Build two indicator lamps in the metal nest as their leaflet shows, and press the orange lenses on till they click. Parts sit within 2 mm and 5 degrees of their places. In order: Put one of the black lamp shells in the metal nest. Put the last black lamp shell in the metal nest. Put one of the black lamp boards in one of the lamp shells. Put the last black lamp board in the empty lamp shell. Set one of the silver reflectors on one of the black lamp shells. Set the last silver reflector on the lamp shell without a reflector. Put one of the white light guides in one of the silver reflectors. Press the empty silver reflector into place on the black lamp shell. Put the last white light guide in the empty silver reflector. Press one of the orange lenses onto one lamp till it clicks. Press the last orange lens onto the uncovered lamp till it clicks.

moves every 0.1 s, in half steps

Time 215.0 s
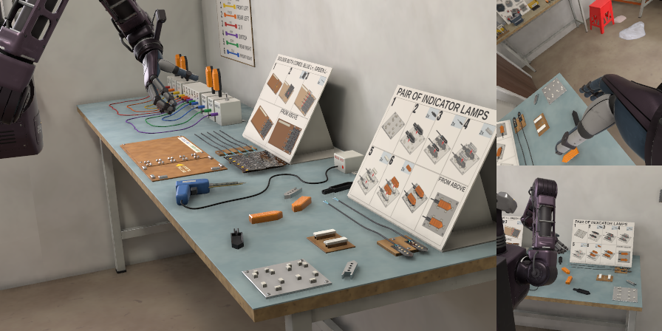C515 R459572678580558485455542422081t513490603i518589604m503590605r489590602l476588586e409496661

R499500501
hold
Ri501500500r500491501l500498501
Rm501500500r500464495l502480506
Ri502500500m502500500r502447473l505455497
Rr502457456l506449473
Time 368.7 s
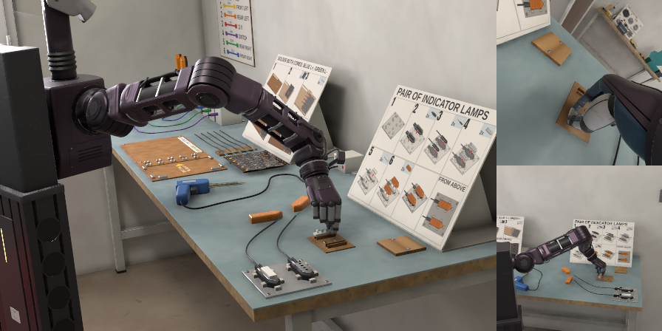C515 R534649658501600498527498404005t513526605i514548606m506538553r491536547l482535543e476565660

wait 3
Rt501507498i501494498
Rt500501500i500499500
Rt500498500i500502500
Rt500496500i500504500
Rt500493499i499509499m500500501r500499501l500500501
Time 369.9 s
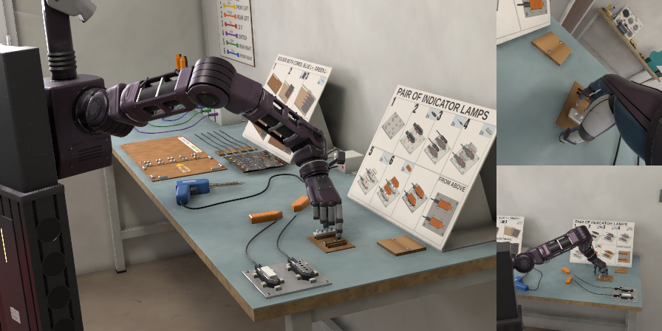C515 R534649658501600498527498404043t513502605i513577606m506537558r491534551l482533546e476565660

Rm500499504r500500502l501500501
Rm500499503l501500501
Rr500500502l500500501
Rl500500501
R497496500r500500502l500500501
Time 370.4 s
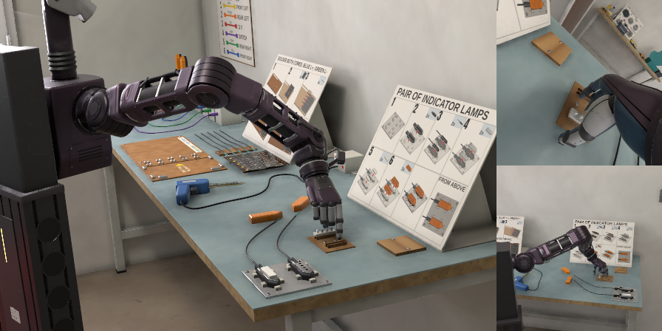C515 R534649658501600498527498404046t513500605i513579606m506536562r491534553l482533548e476565660

R497490500l500500501
R499484501l500500501
R499482501501496501500r500500501l500500501
R499482501500490506500l501500501
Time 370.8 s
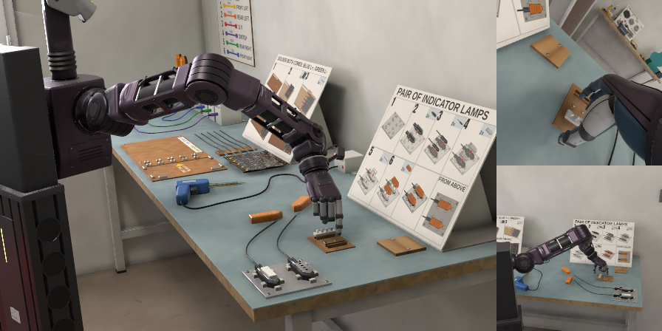C515 R534646658500600498528498404046t513500605i513579606m506536562r492534555l482533549e475563660

R499484501499482513500
R499488501495470517500
R499492501490460520500
R497496503487452523500
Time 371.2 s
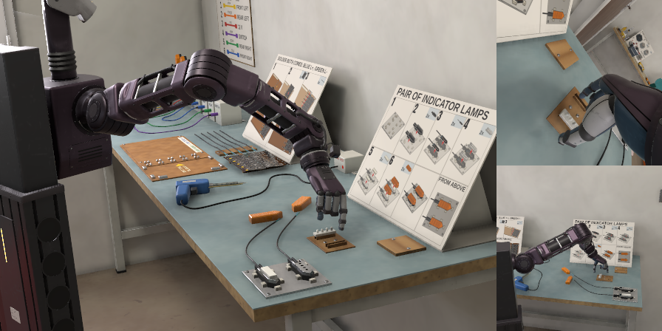C515 R533644658487599492552500414046t513500605i513579606m506536562r492534555l482533550e474561660

R497498506483448525500
R497496506480446522500e505486515
R495498506479446521500
R493500507476448518500
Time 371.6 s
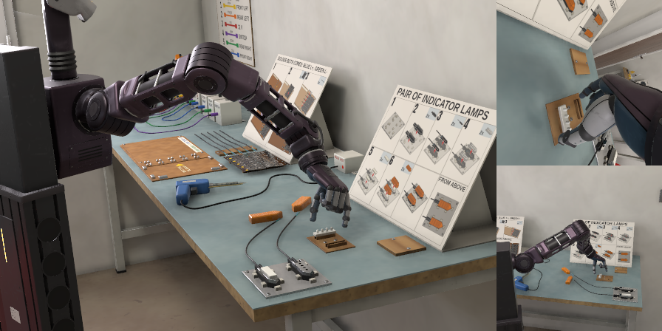C515 R532643658478593469582500442046t513500605i513579606m506536562r492534555l482533550e475558663

R495500506473448516500
R493500505472446513500
R492500506472446510500
R489502506472446507500e502486515
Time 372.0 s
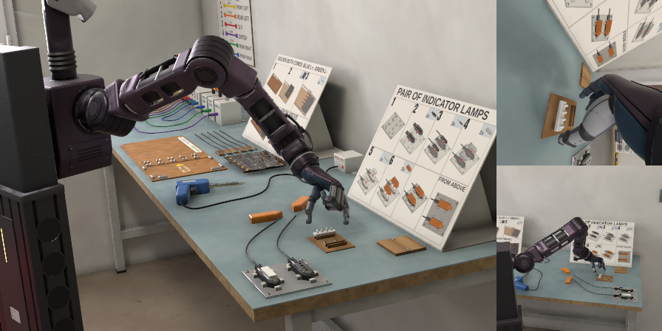C515 R532643658489581443598500480046t513500605i513579606m506536562r492534555l482533550e475555666

R488504505469448505500
R489504503472452502500
R490504502474454499500
R490504502479460497500
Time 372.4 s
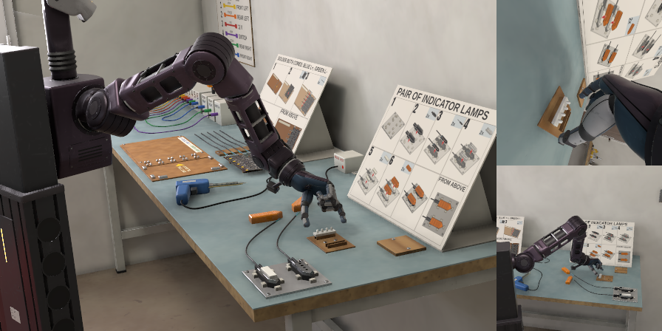C515 R530644658512567427599500516046t513500605i513579606m506536562r492534555l482533550e475554667

R493506502481470497500
R493506502487478496500
R496506502491484498500
Re503504503
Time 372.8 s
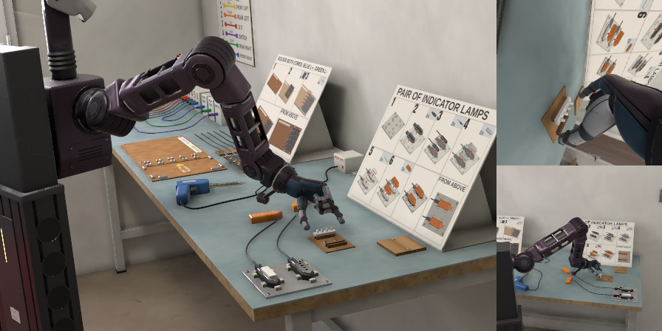C515 R530645658525560424595500531046t513500605i513579606m506536562r492534555l482533550e475556665

hold
hold
hold
R497506503501504499500t500501500i500499500
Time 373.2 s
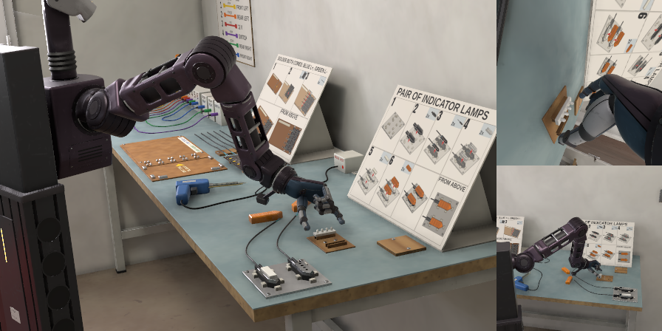C515 R530645658525560424595500531046t513500605i513579606m506536562r492534555l482533550e476556666

R497514503500506497500t500506501i500494501m500500499r500500499l500500499
R496516502t500502500i500499500m499500500r500499500l500500501
R497514500500502500500t500506500i500495500m500500499r500500499l500500499
R499510501t500507500i501494500m500500497r500500497l500500498
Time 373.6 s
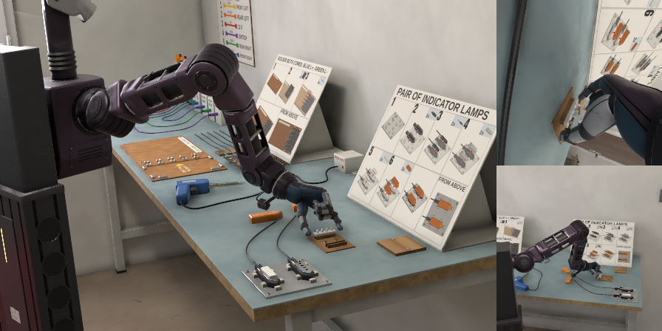C515 R529649658523560423596499528038t513505605i513574606m505536561r492534555l482533549e477559665

R499506501t499500500i500501500m500500501r500500501l500500501
Rt500496500l500500501
Rr500500502
Ri500502499
hold
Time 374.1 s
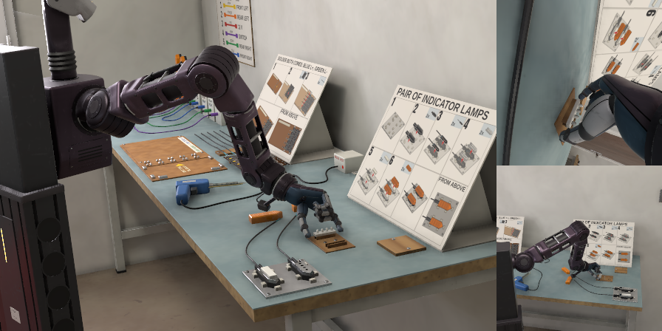C515 R529649658523560424596500528041t513503605i513576605m505536562r492534556l482533550e477560665

Rt500503500i500497500
Ri500495500
Ri500495500
Rt500502500i500496500
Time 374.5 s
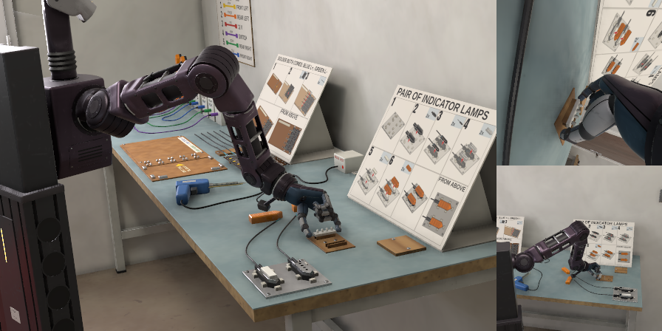C515 R529649658523560424596499528036t513505605i513572605m505536562r492534556l482533550e477560665

Rt500502500i500495500
Ri500495500
Rt500502500i500495500
Rt500502500i500495500
Rt500502500i500495500
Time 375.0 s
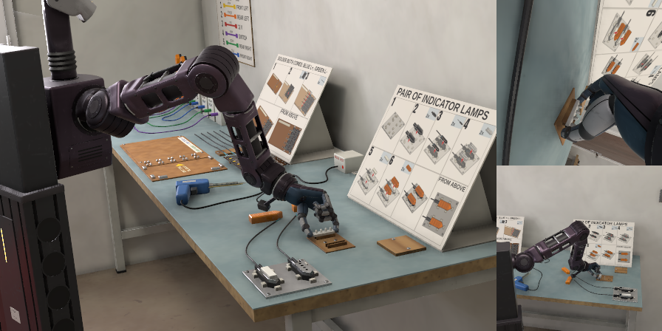C515 R529649658523560424596499528031t513507605i513566605m505536562r492534556l482533550e477560665

Ri500497500
Rt500507499i501493499m500500498r500500498l500500499
Rt500512499i501489498m500500497l501500498
Rr500500497
Rt501514499i501487498m500500497l501501498
Rr500500498l501500498
Rm500500497r500500498l500500498
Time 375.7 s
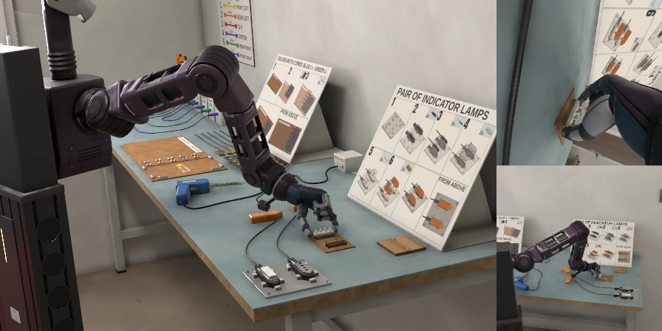C515 R529649658523560424596499528030t513508605i513564605m505536558r492534552l483533546e477560665

Rr500500498l500500498
hold
R499496501m500500498r500500498l500500498
R499494501
R499490501
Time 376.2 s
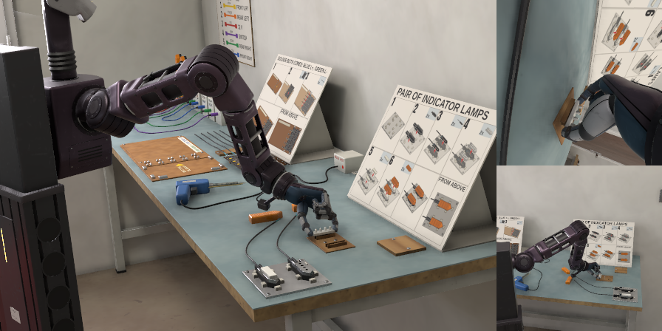C515 R529648658523560424596500528030t513508605i513564605m505536555r492533549l482533544e477560665

R499488501m500501498r500501498l500501499
R500486506509500502500
R500486508520502507500
R502486513533502511500
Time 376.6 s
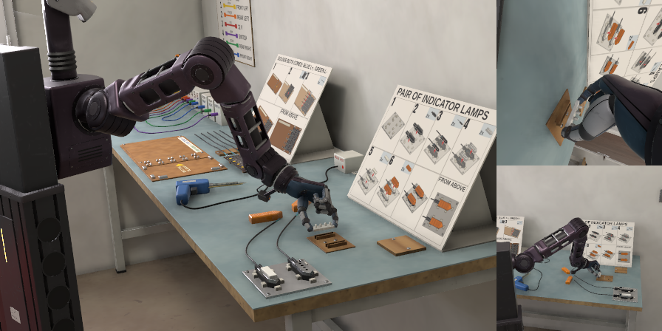C515 R530646659521566428596500528030t513508605i513564605m505537553r492534548l482534543e475556665

R505486518545504513500e471464487
R505488518552504514500r500501499l500501499e472474483
R507490519555504514500e472482478
R507494517555504514500e476492476
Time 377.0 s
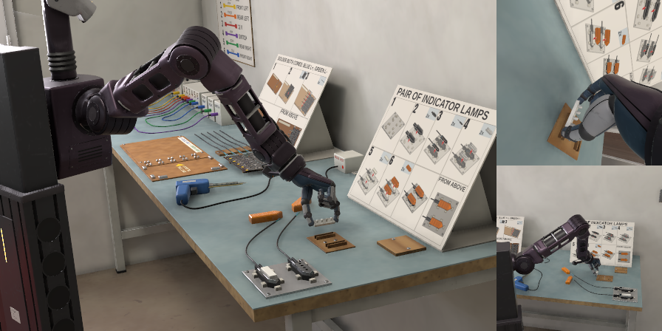C515 R531645665510592461597500525030t513508605i513564605m505537553r492535547l482535542e469550661

R507496517555504514500e483502477
R507496519556504512500e487508478
R505498518556502512500
R505502518556502512500
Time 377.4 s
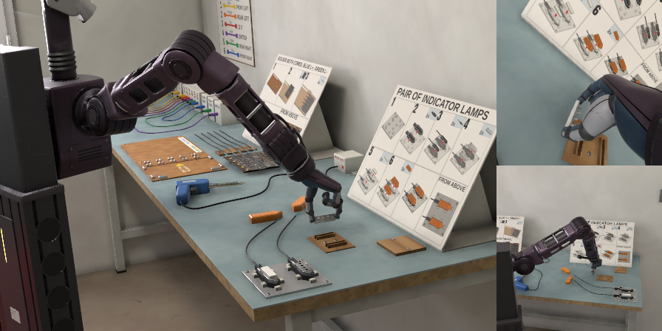C515 R532645669499600501597500523030t513508605i513564605m505537553r492535547l482535542e466551656

R505502518554504511500
R505504518554504511500
R505504518554504511500
R505506518554504511500
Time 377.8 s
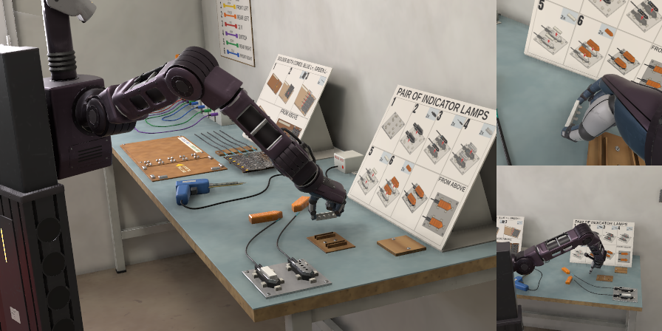C515 R533645674492591541598500519030t513508605i513564605m505537553r492535547l482535542e467559653

R505508518553504510500
R504510517551502508500
R502510515544502507500
R501510514533502505500
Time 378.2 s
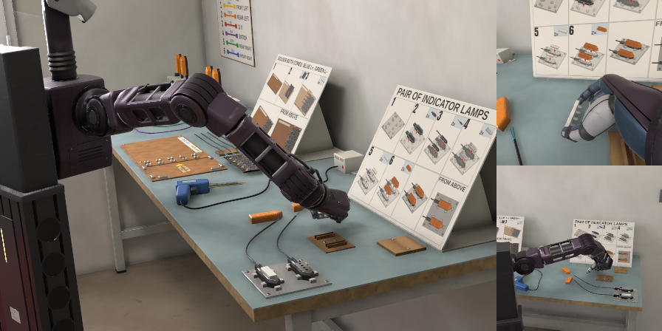C515 R534647678487570570598500518030t513508605i513564605m505537553r492535547l482535542e469572649

R501510511523502504500
R500506506513502501500
hold
hold
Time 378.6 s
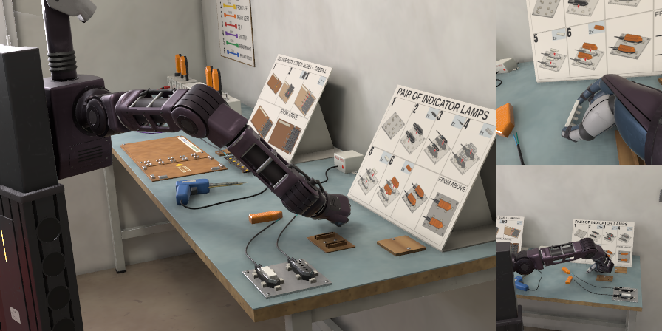C515 R535648679487564576599500517030t513508605i513564605m505537553r492535547l482535542e469577648

hold
R497502503
R499506501
R499508501
R499508501
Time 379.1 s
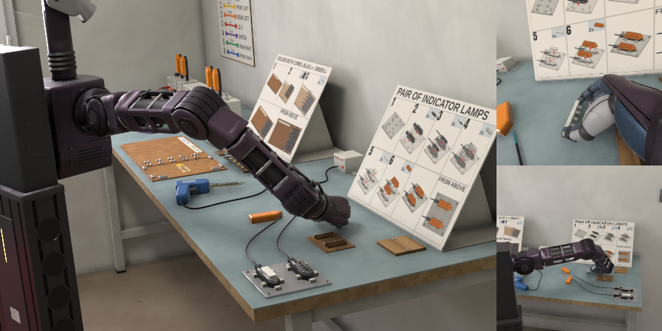C515 R535649679487564576599500517030t513508605i513564605m505537553r492535547l482535542e469578648

R499506501
R499504501
R499502501
R499502501
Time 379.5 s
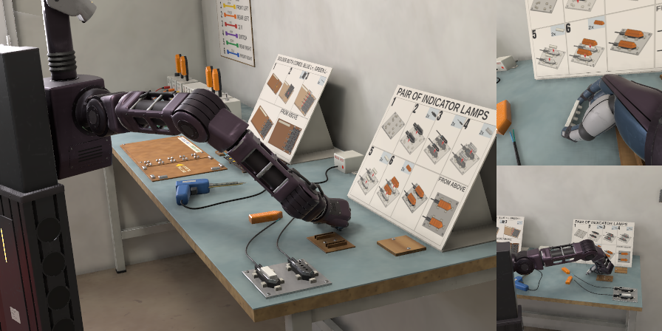C515 R535651679487564576599500517030t513508605i513564605m505537553r492535547l482535542e469579648

R499502501
R497502503
R497502503
R499502501
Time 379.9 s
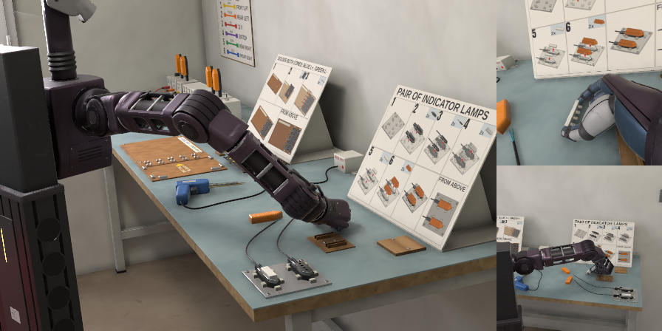C515 R535651680487564576599500517030t514508605i513564605m505537553r492535547l482535542e469580648

R499504501
Rt499513499r499501500
R499498501
hold
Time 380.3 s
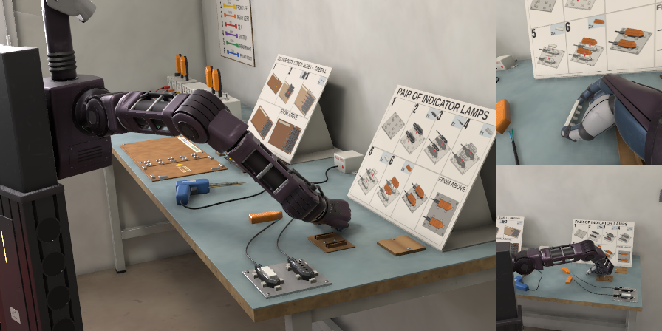C515 R535651679487564576599500517030t514508605i513564605m505537553r491536547l482535542e469580648

hold
R497500503
hold
hold
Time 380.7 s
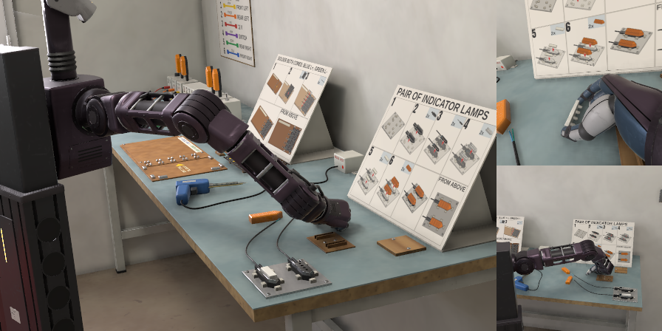C515 R535651679487564576599500517030t514508605i513564605m505537553r491536547l482535542e469580648

Rt499508500i501492499
Rt500501500i500499500
Rt500498500i500502500
Rt500496500i500504500
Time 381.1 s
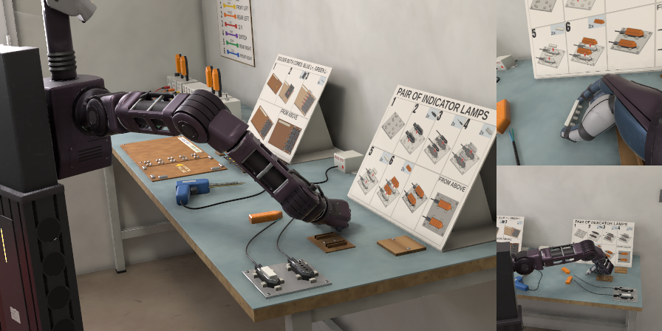C515 R535651679487564576599500517033t514507605i513566605m505537553r491536547l482535542e469580648

Rt500492500i500510500m500500501r500499501l500499501
Rt499491500i500512500m500499505l500499503
Rt499496500m500499506r500498505l501497505
Rm500499506r500499504l501498507
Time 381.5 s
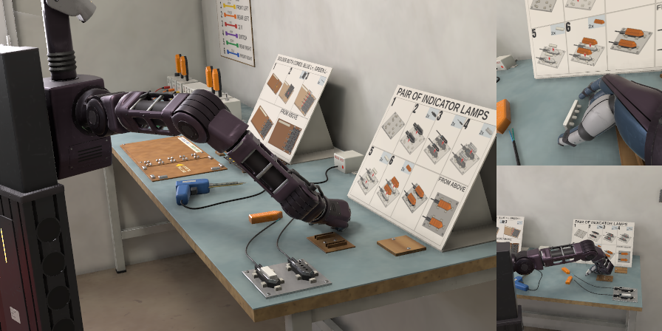C515 R535651679487564576599500517046t513499605i513578606m505536558r491534550l482533546e469580648

Rm500500504
Rt500501500m500500503r500500502l500500505
R499498501l500501505
R499496501r500500502l500501505
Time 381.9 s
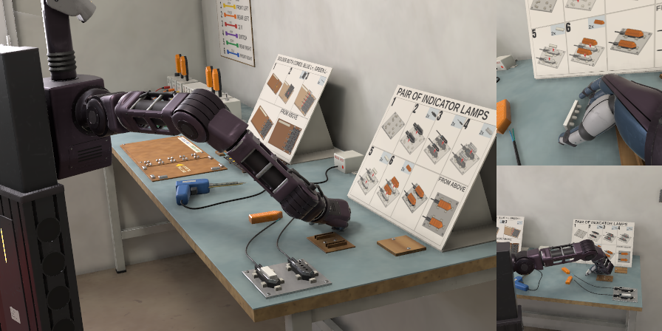C515 R534651679488564576599500517045t513500605i513578606m505536562r491534553l482532552e469580648

R499494501497500500500r500500502
R499492504489500498500l500501502
R499490504479498497500r500500501l500501499
R497490506466500496500l500501498
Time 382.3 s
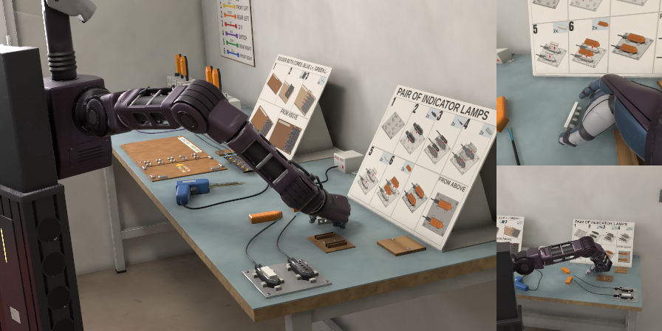C515 R535650679488573568599500517045t513500605i513578606m505536562r491534555l482533553e469575649

R496490504453500493500l500500498
R496490507444500490500l500500498
R498490509440500489500
R496490510439500491500
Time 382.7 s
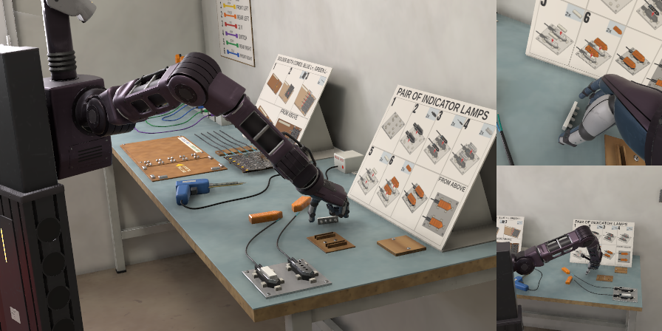C515 R534649680495595532599500517045t513500605i513578606m505536562r491534555l482534551e468562652

R495492509437500489500
R495494509437500489500l500499499
R498494509439500491500
R498496509440500492500
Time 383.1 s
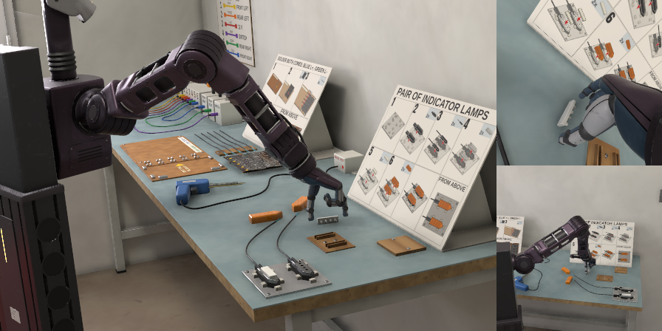C515 R534648680502599486599500517045t513500605i513578606m505536562r491534555l482533550e471552663

R498498509446500492500l501500500
R497498506456500493500e529492566
R497498503463500494500
R497500503473500494500
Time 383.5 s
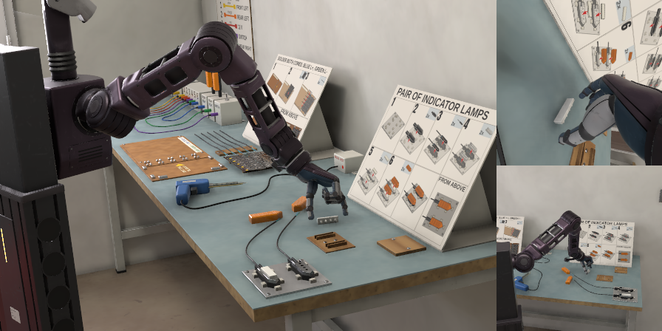C515 R534647680507589455599500517045t513500605i513578606m505536562r491534555l482533550e477549677

R497500503483500498500
R499498501493500499500
hold
hold
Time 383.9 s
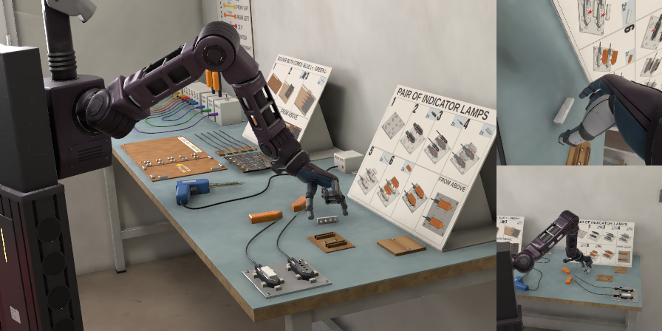C515 R534647680508587451599500517045t513500605i513578606m505536562r491534555l482533550e479549681

R499502504489500498500i500499500
R499504507480500495500t500505501i500494501m500500499r500500499l500500499e516514527
R499504510477500496500t500501500i500498500m500501500r500499500e515520519
R498506509474500496500t500505500i500495500m500500499r500500499e516526512
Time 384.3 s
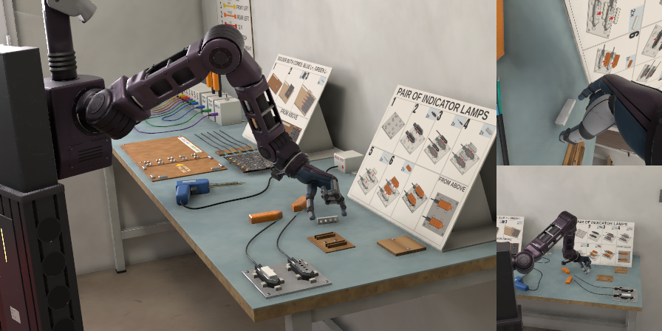C515 R534648681510579439599500517041t513502605i513575606m505537562r492534555l482533550e481552685

R497506506474500496500t500509500i500492500m500500497r500500497l500500498e518528513
R499506507477500496500t500499499i500502499m500500501r500500501l500500501e516528512
R497508506487500496500e511526499
R497508503r500500502e505520488
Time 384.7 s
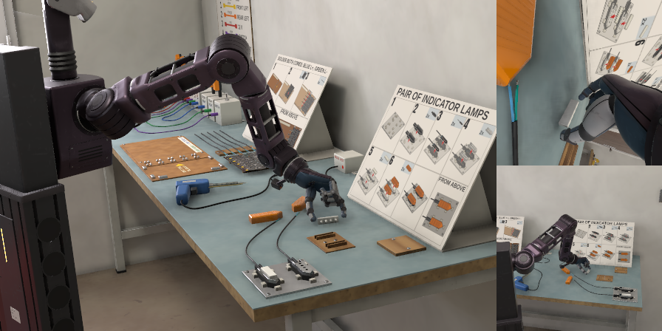C515 R534649682512569429599500516040t513503604i513575605m505537562r492533555l482533550e484557686

R499506499i500503500e502512491
R499504499500500500500e503508497
R499502501
R499502501
